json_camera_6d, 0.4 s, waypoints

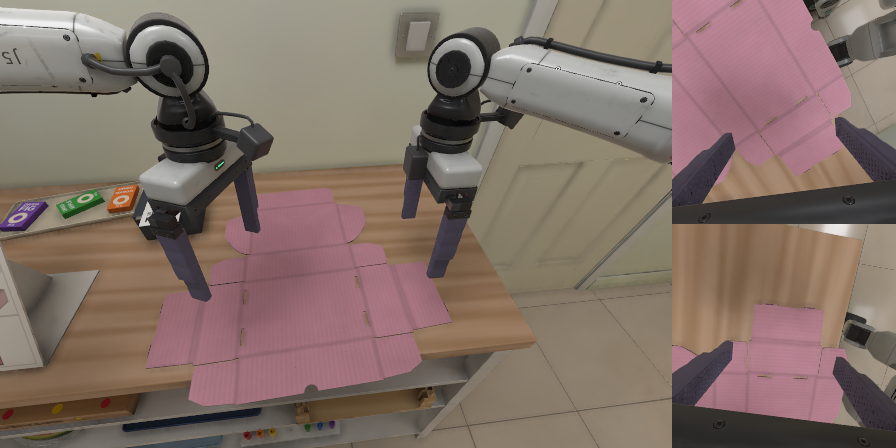R 140 23 491, 1 76 65, 10 64 -76, 128. L -157 44 439, -2 76 65, -28 62 -73, 128. Base. Head 6 45. Camera 504, 0 -71 -70
{"right": {"position": [0.140, 0.023, 0.491], "rotation": [0.995, -0.072, 0.075, 0.104, 0.643, -0.759], "gripper": 0.128}, "left": {"position": [-0.157, 0.044, 0.439], "rotation": [0.960, 0.197, -0.199, -0.279, 0.618, -0.734], "gripper": 0.128}, "base": [0.000, 0.000, 0.000], "head": [0.100, 0.781]}

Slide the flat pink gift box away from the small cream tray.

{"right": {"position": [0.140, 0.024, 0.492], "rotation": [0.995, -0.072, 0.075, 0.104, 0.643, -0.759], "gripper": 0.128}, "left": {"position": [-0.259, 0.080, 0.444], "rotation": [0.989, -0.105, 0.106, 0.148, 0.636, -0.758], "gripper": 0.128}, "base": [0.000, 0.000, 0.000], "head": [0.100, 0.781]}
